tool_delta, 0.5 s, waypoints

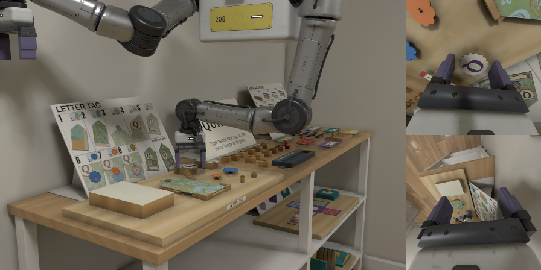R -447 -20 1013, 0 100 0, -82 0 57, 94. L -42 324 1326, 0 100 0, -100 0 -10, 70. Base. Camera 384, 0 17 99, 100 0 0

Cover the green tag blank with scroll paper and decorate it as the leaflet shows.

R501500499500500500500 L500500499500500500458 B500500500
